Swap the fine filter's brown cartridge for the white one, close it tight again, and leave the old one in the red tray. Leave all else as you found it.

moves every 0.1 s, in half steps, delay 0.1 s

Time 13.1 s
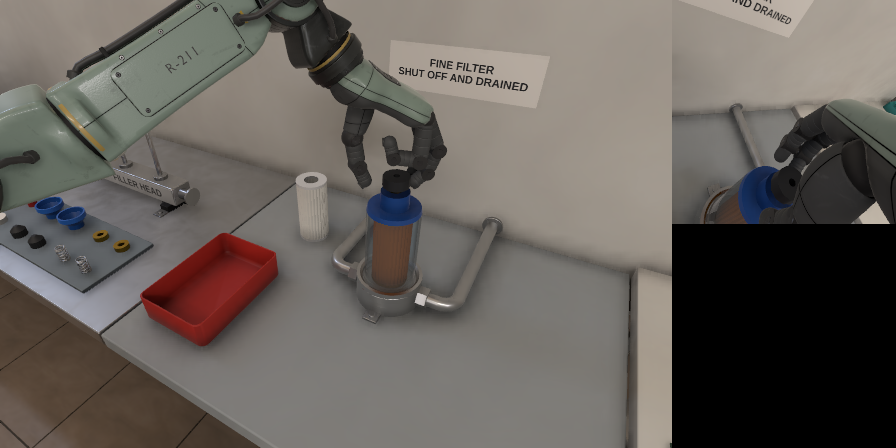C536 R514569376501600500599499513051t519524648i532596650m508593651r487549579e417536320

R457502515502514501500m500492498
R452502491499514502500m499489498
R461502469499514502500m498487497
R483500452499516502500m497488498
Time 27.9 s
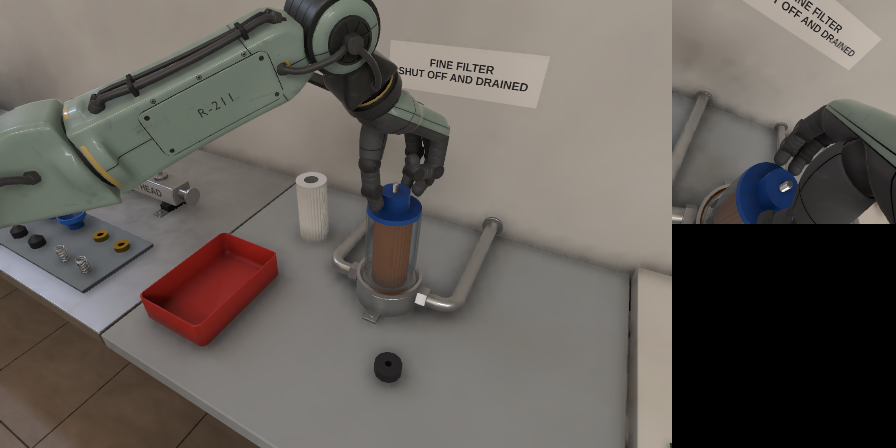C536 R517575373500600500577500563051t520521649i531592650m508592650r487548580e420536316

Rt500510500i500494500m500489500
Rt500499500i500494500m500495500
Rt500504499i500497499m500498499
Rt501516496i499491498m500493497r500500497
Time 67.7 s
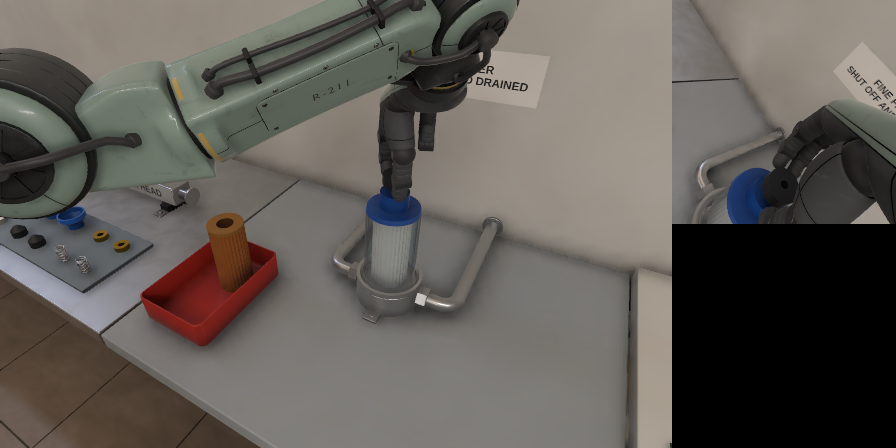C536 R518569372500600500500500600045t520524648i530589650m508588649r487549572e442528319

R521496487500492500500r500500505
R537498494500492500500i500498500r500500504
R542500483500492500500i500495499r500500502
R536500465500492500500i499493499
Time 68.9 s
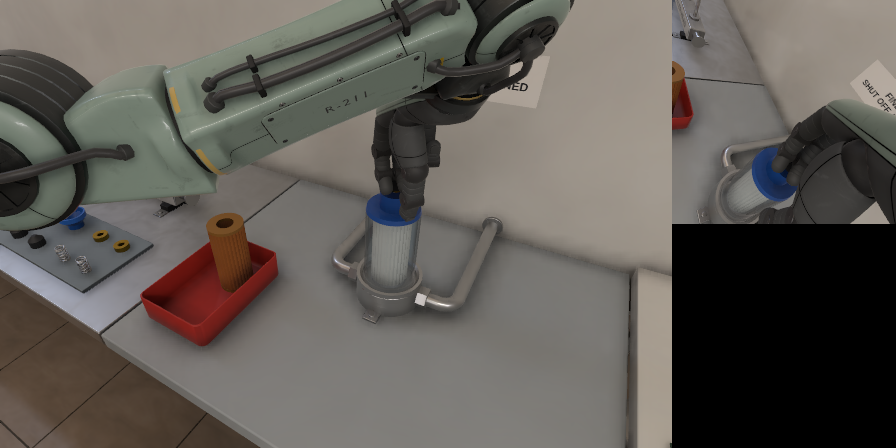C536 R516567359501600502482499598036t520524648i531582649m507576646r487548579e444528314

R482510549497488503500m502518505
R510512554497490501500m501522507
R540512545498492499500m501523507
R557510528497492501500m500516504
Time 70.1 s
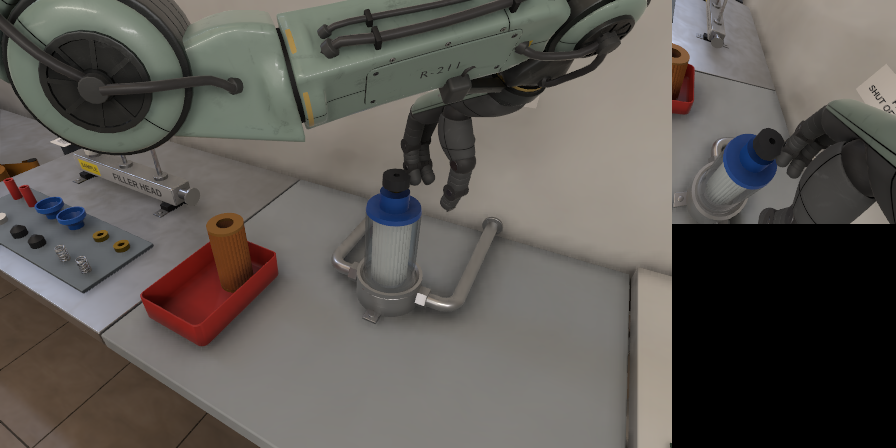C536 R529568364500600501462499593045t520524648i528587650m508588650r487548579e461517320

R444502479498488499500
R450506485498488499500i502503501
R448510504497488501500i501506502m502508503
R453512524497488503500i500507501m502512504
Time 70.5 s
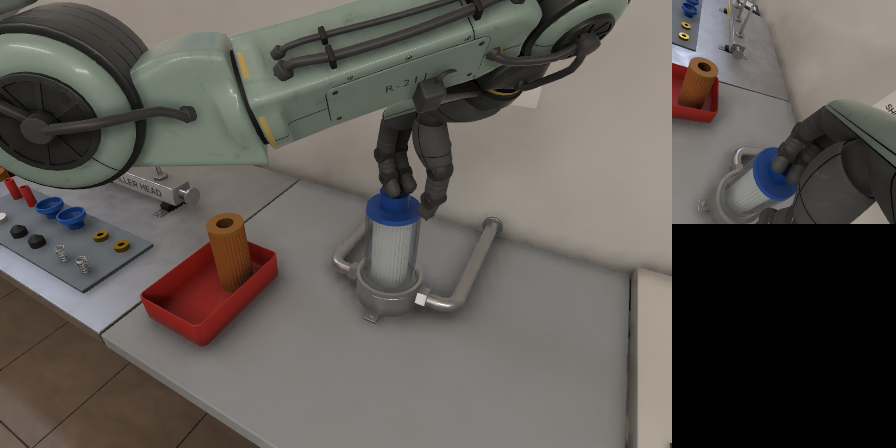C536 R519567359501600502456499590036t520524648i531581649m507578646r487548579e455521317

R471512544497488501500i500505501m501517506
R492512555497490501500m501521507
R521512554497492501500m501526508
R546512550500492500500m501529508
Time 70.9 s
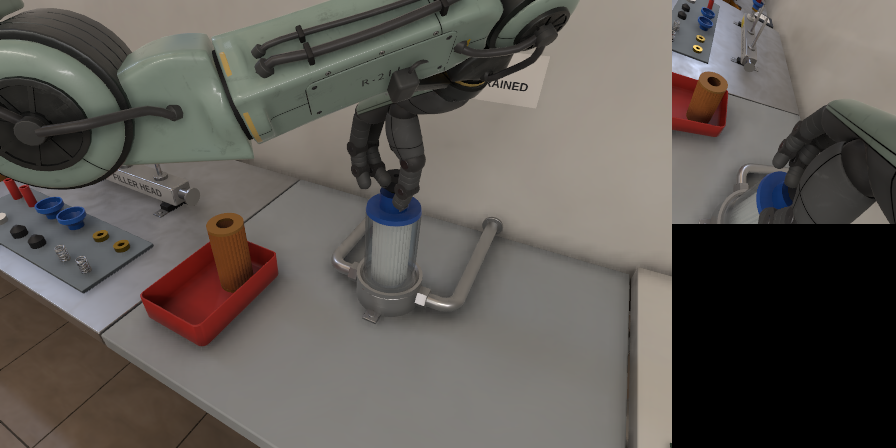C536 R513567365499600501448499586039t520524648i531588650m510576645r487548579e452523320

R539518540498494499500m498518504
R506510526498494499500m498498500
R488496508501496498500m498489498
R487492495m499487497
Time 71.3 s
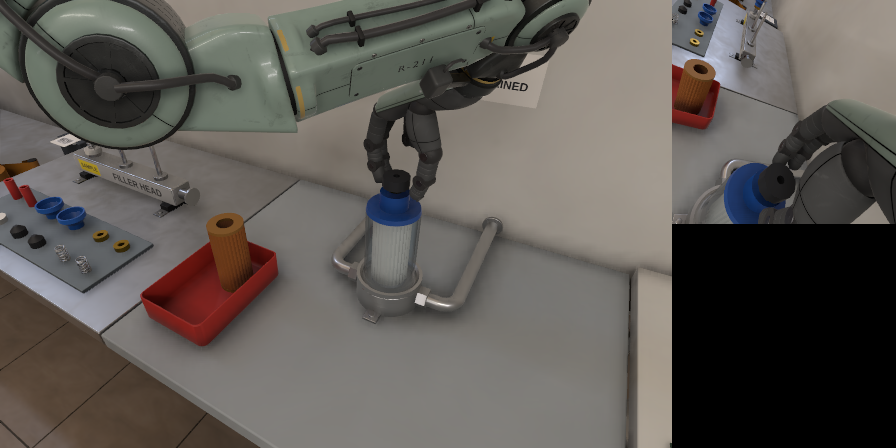C536 R519570374499600500444499583050t520524648i531588650m509599652r487548579e458518325

hold
R501502503
Rm500499500
Rm500499500
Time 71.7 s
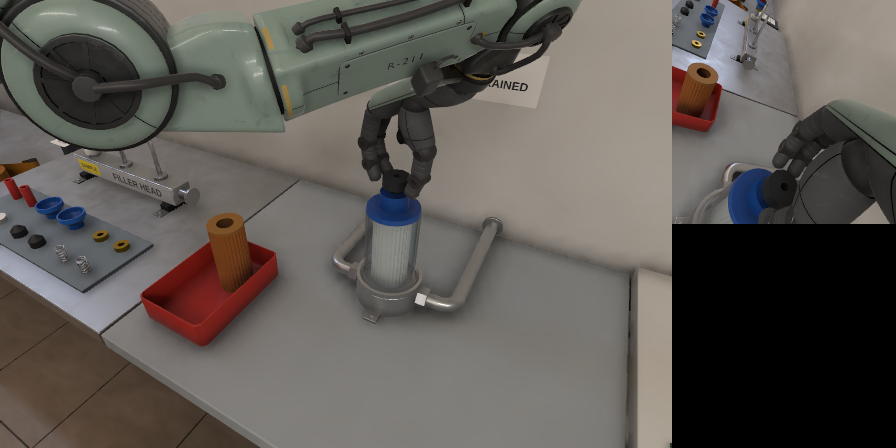C536 R518569373500600501444499583045t520524648i531588650m508589650r487548579e458518324

hold
hold
hold
R498500499
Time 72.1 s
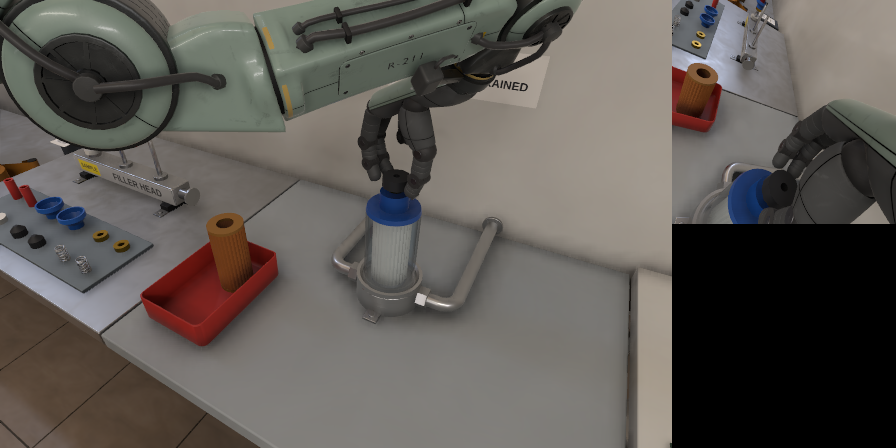C536 R517569372500600501444499583045t520524648i531588650m508588650r487548579e458518324

hold
hold
hold
R506498492
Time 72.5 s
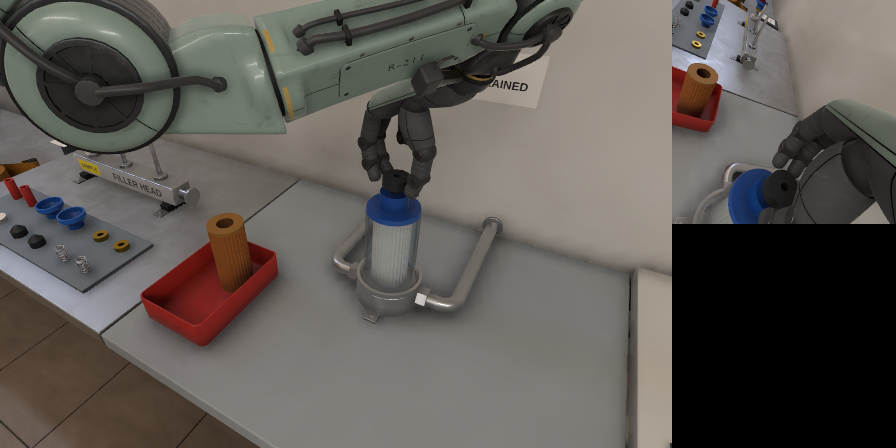C536 R517569372500600501444499583045t520524648i531588650m508588650r487548579e457519324

R514498486
R526500500
R535500515
R545500506i499497499
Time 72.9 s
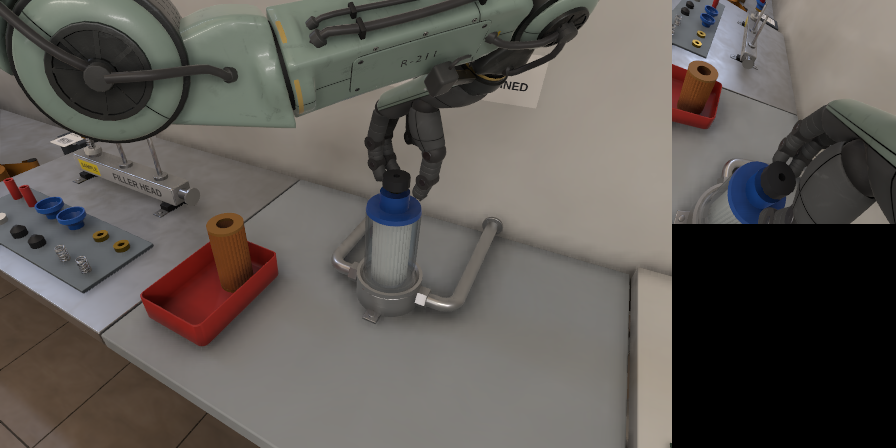C536 R521569372499600501444499583047t520524648i532592651m508588650r487548579e460517324

R547502485i498494499
R533502462i498491499
R512500446i499487498
R483500447i501484498
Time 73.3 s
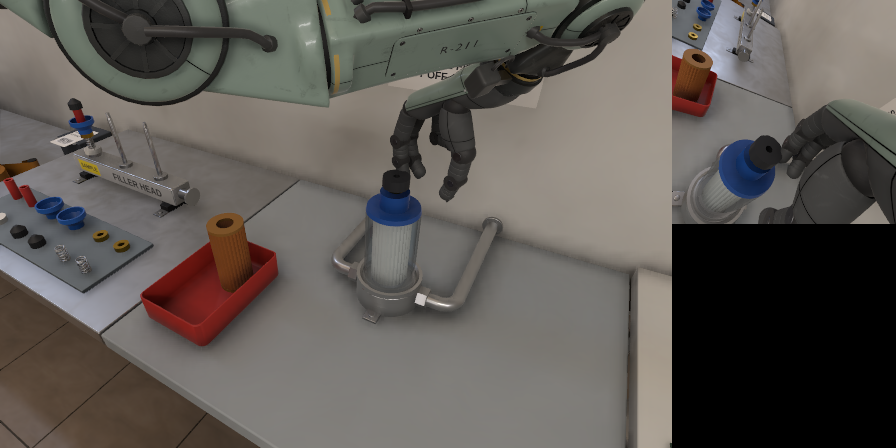C536 R529569370500600501445499583050t520524648i527598650m508588650r487548579e467510324

R456502455497496501500i503485498
R444504463
R447506476i503502501
R447510497i502506502m502508503
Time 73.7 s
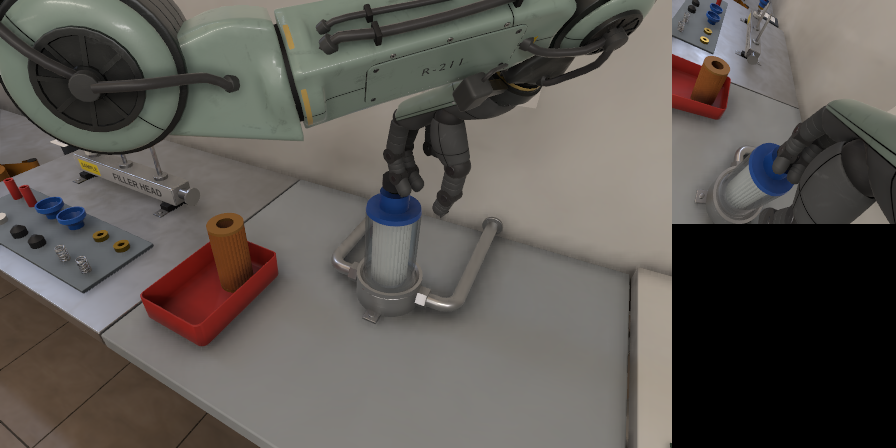C536 R523568360501600501445499584037t520524648i529580648m507580647r487548579e461516320

R448510520i501507502m502511504
R465510542m501515505
R488510556m501519505
R517512553i500501500m500519505
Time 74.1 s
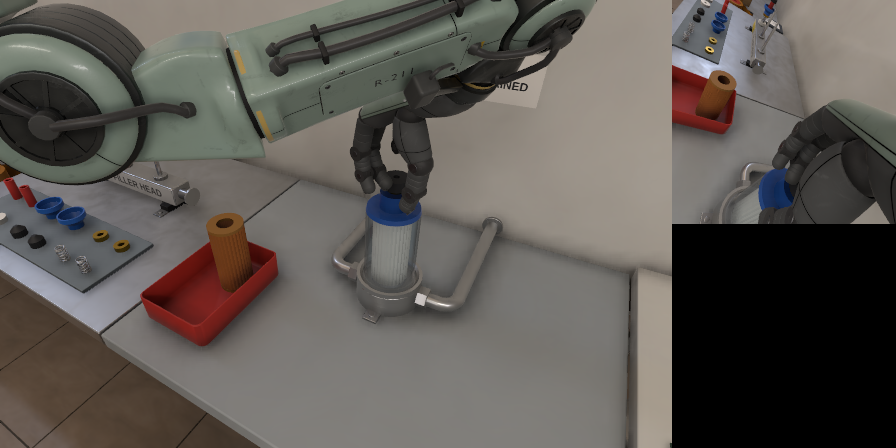C536 R514568363500600501444499583041t520524648i531587650m510583648r487548579e454522319

R538508540m499510502
R520504524m499498500
R496500516m499492498
R486498507m499491498
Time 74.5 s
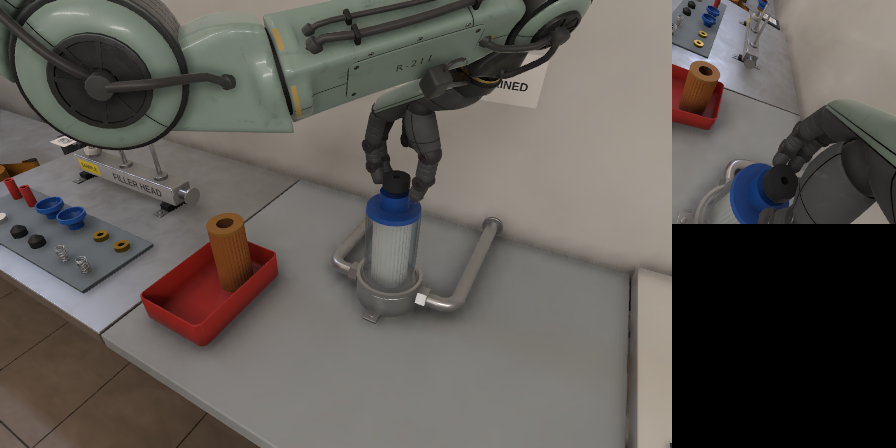C536 R518570372499600500443500582048t520524648i531588650m509595652r487548579e458518324

hold
hold
hold
hold
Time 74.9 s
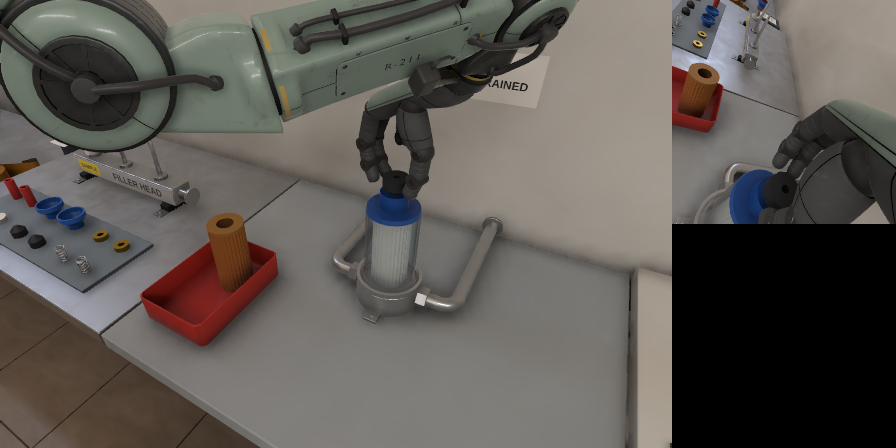C536 R517569373500600500444500583045t520524648i531588650m508588650r487548579e457518324

hold
R500498500
R502500501
hold
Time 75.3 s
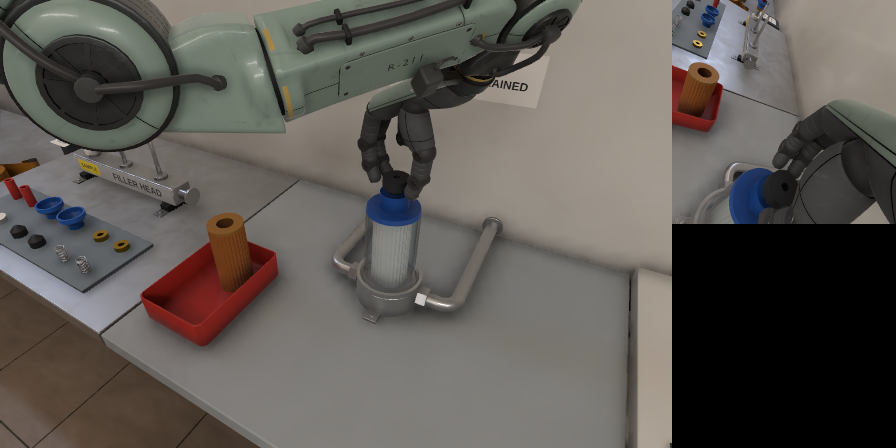C536 R517569372500600500444500583045t520524648i531588650m508588650r487548579e457518324

hold
hold
hold
R499500502500480500500t500502501i500496500m500497500
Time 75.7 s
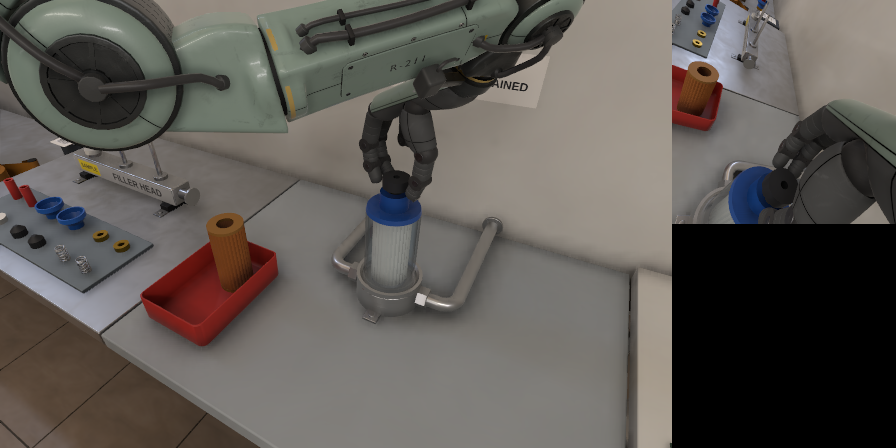C536 R518570372500600500444500583045t520524648i531588650m508588650r487548579e458518324

R499500502500464500500t500505501i500492500m500493500
R502500501500474500500t500508500i500490500m500490500
Rt500510500i500494500m500495500
Rt500505500i500499500m500499500
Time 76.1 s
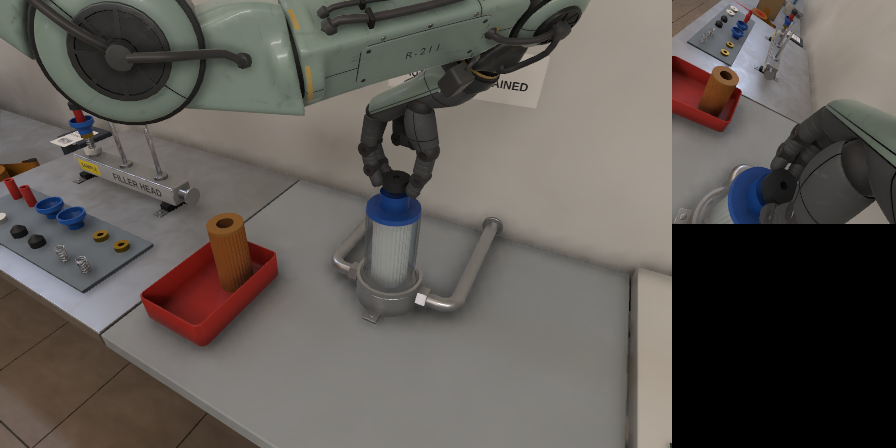C536 R518570373500600501430499571032t520529649i531581651m508581650r487548579e461514327

Rt500507498i499494498m500496498
Rt501519494i498488496m500489496r500501497
R500500500t503530490i498482495m499484494r500500496
Rt503531490i498482495m499484494
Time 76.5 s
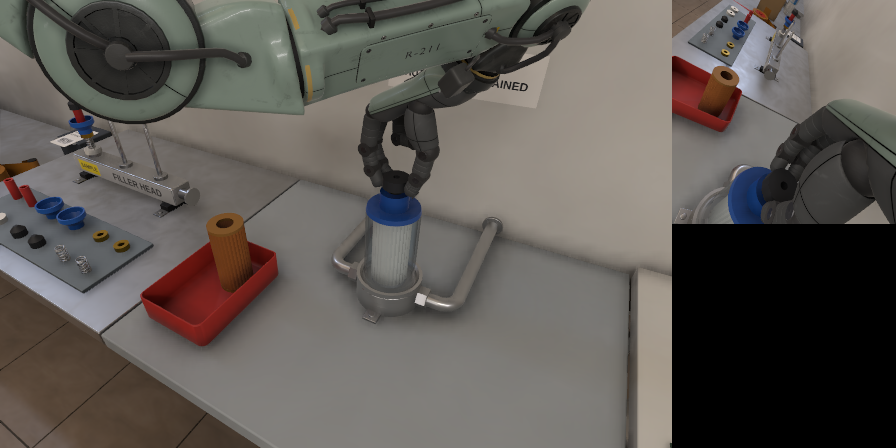C536 R518570373500600500430499571030t520531649i531580650m508580650r487549578e462514327

R500498500500506500500t503533488i497482494m499484493r500500497
R500498500500530500500i497482494m500484493r500500497
R501498498500556500500t504534488r500500497
R500498500500570500500t504533488r500501497
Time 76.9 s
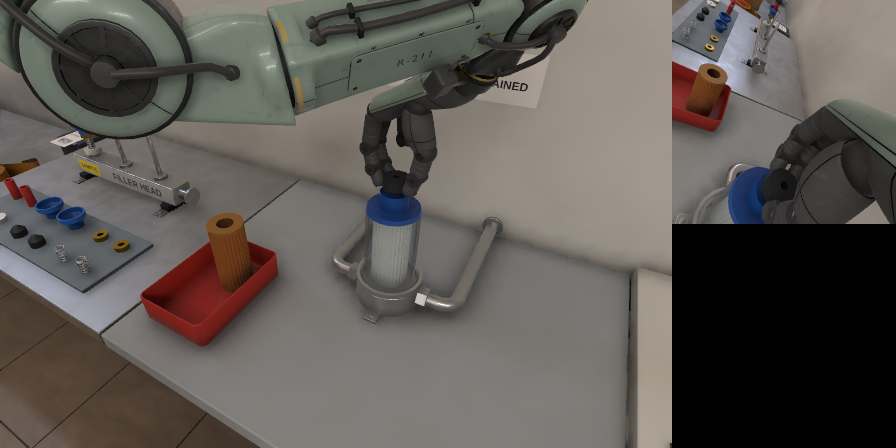C536 R518570373499600500442499582028t519532648i532579650m508580650r487549574e459516326

R500498500500572500500m499483493r500501497
R498500499501570498500
R498500499501570498500r500501497
R500498500500570500500
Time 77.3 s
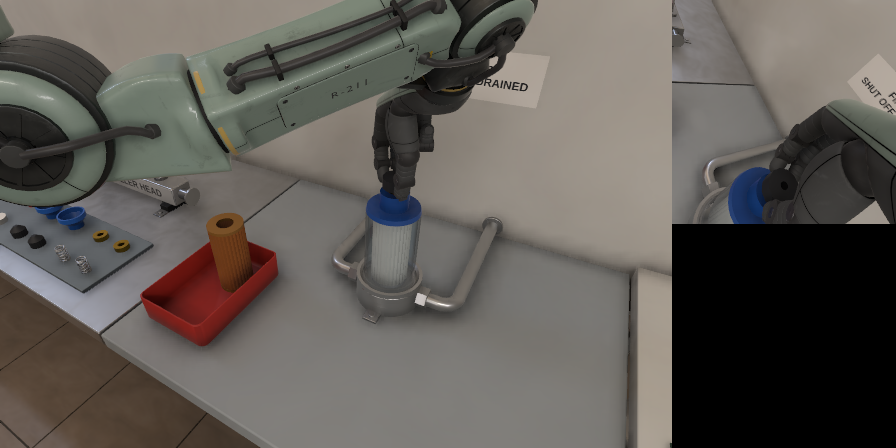C536 R517570373500600500494500600028t519532648i532579650m508580650r487549570e445526320

R500498500500570500500
R500498500501570498500t506533488r500502499
R500498500501570498500
R500498500500568500500
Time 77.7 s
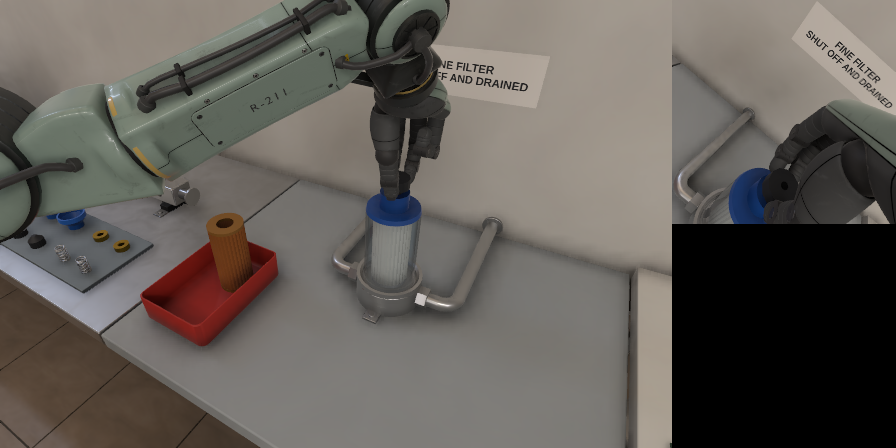C536 R517570373500600501546499589028t517532648i532578650m508580650r487551568e431533317

R500498500498566499500
R501498498498564499500
R501498498500562500500t511533488
R501498498500562500500
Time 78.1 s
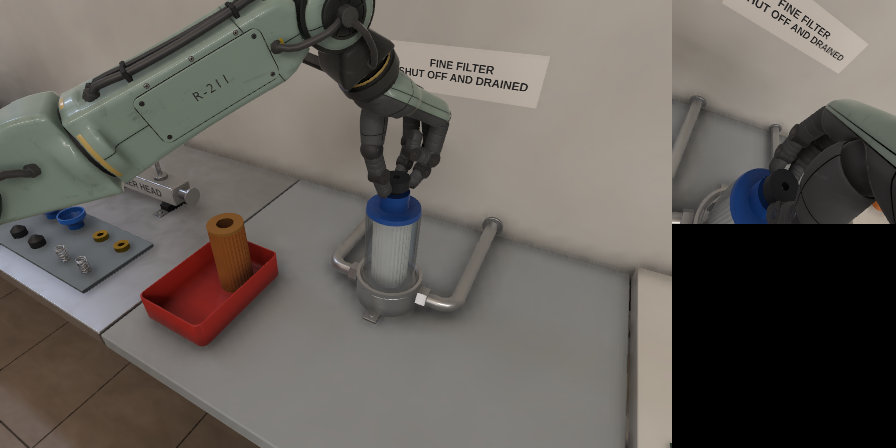C536 R517570373500600501583500556027t514533648i532577650m508580650r487552568e421536316

R502498496500564500500
R502498496498566499500t514533488m499482493
R501498498498568499500
R501498498500568500500t515533488i496483494
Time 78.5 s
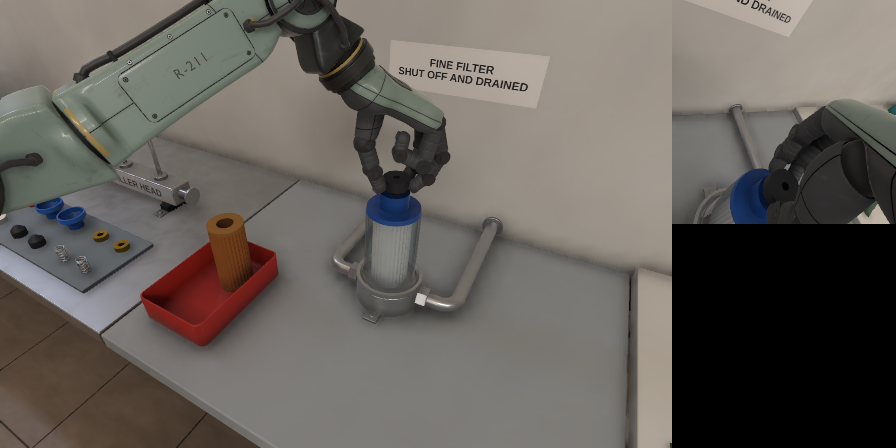C536 R517570373501600500599499511027t514533648i533577650m508580650r487552568e418536318

R501498498499570502500
R502498496497566501500
R500498496498542499500t516533488
hold
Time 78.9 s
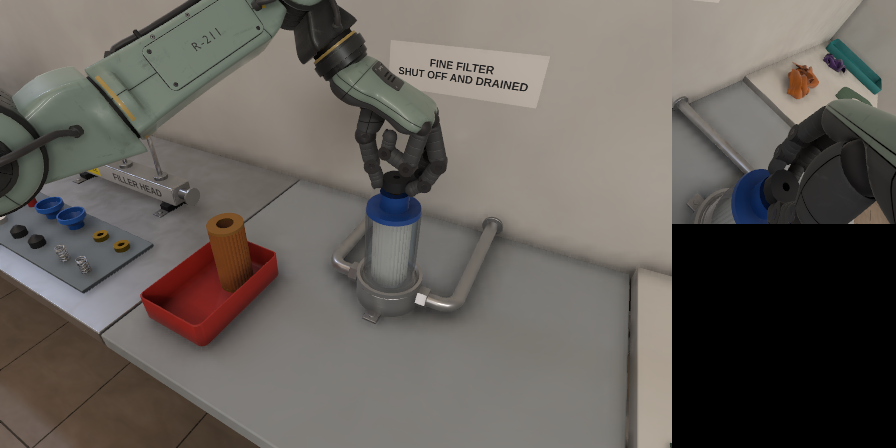C536 R518570374501600500594499465026t513533648i533575649m508580650r487552568e422534326

Rt520534488m499481492
hold
Rt515524493i497489497m499486495
Rt504507499i499497499m499496499
R499496493t499500500i500501500m499500500
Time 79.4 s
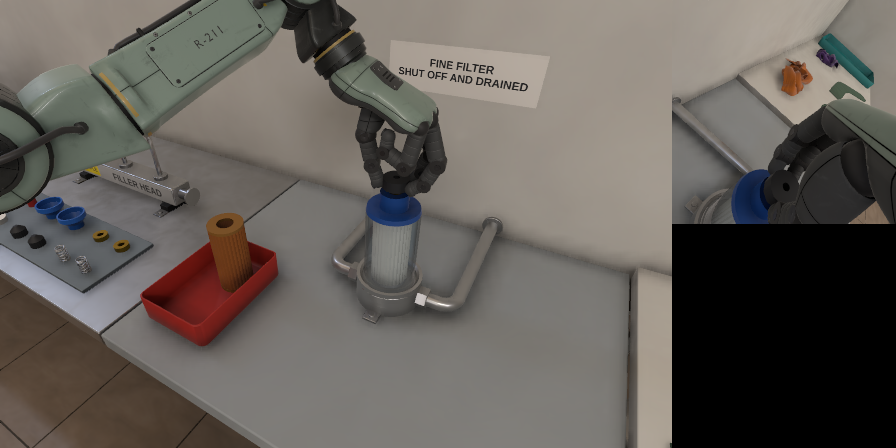C536 R518570373501600500593499463027t513532648i533576650m509581650r487552568e423534327

Rt500499500m500501500
Ri499500500
Rt500500499i499500500m500501500
Rt500498500i499502500m500504500
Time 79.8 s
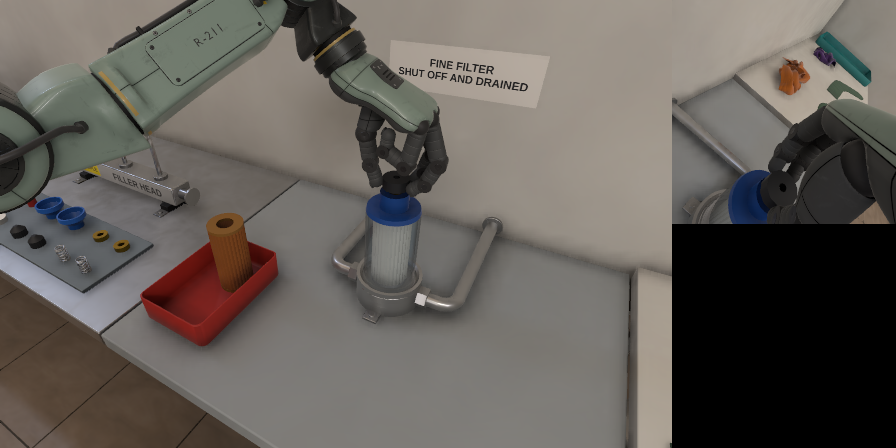C536 R518569373502600500592498462031t512530648i533578650m509582650r487552568e423534327

R498502499t503494500i499508500m500507500r500498504
R498498499t504498500i498505499m500502499r500498505
R500484500t505497500i499506499m500503499r500499506
R500468500499498502500t504496501i499506500m500505500r500499506
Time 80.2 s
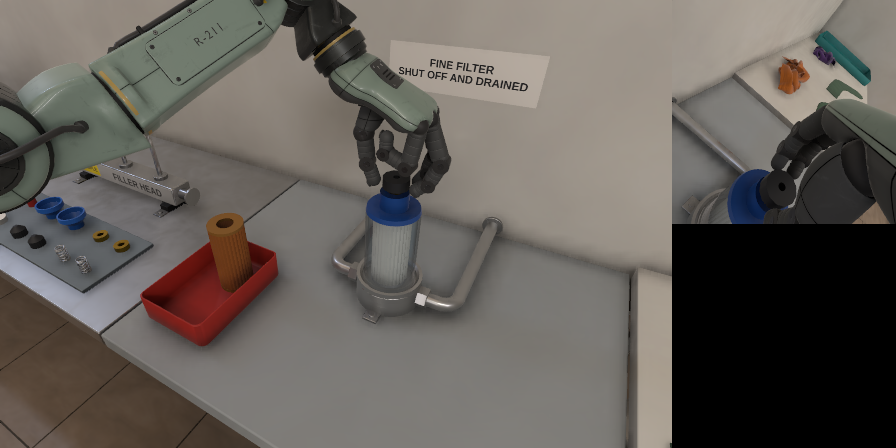C536 R517569373501600500592499461040t515526648i532584649m508586650r487550572e423534327

R496446498t503493501i500509501m500509501r500499506
R487430495500498500500m500506500r500498505
R468426482500496500500t501496500i500504500m500502500r500499503
R449432472
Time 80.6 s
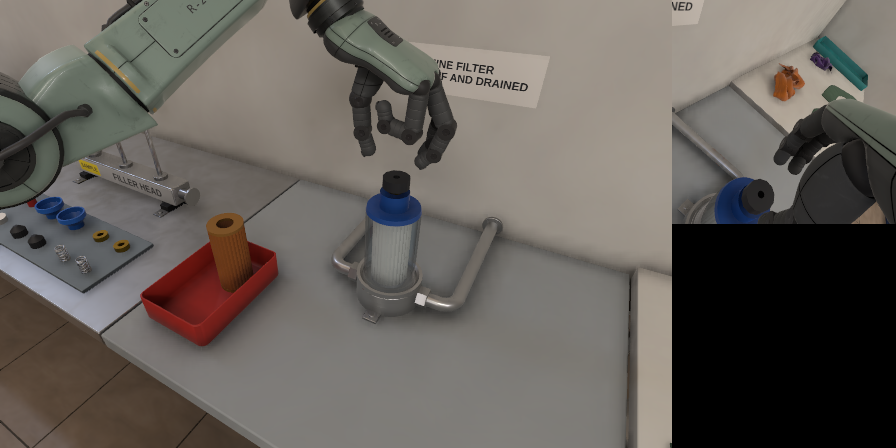C536 R515556372501600500593499463055t519520649i531593650m508594650r487549579e425533328

R445440470
R451450473
R465464481499498502500
R479478489
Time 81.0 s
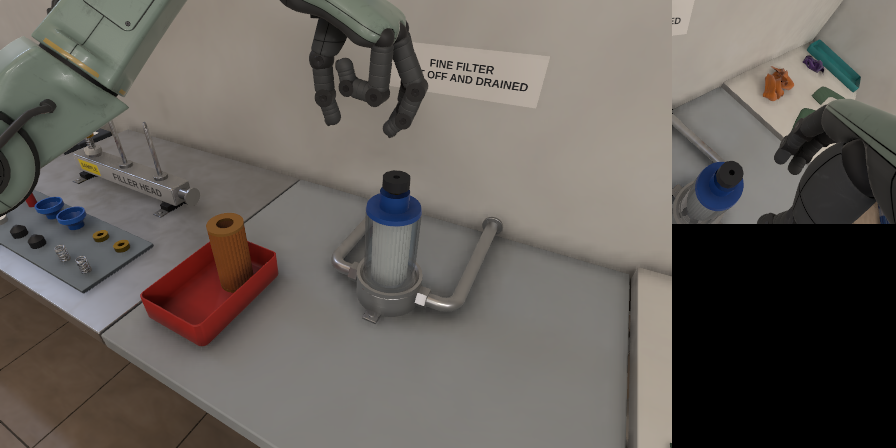C536 R504543365502600500593499464056t519519649i531594650m508594650r487548579e421535326

R490490494
hold
R500500500
hold
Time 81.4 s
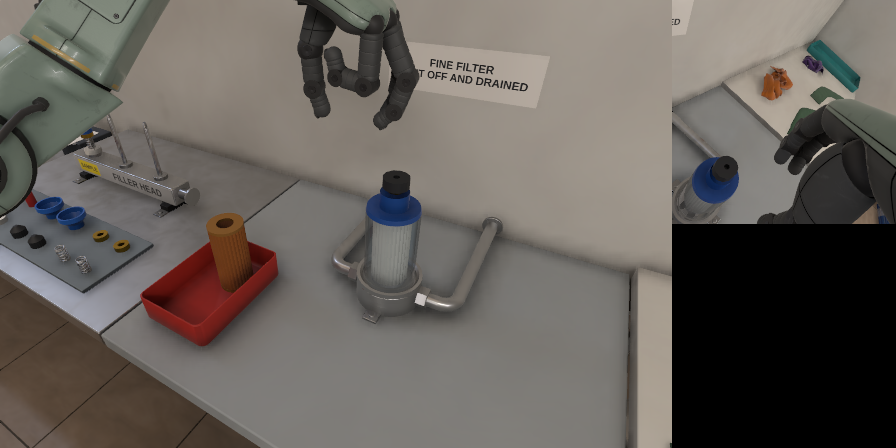C536 R502541364501600500594499465056t519519649i531594650m508594650r487548579e420535325

hold
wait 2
R501502503
hold
R500500500
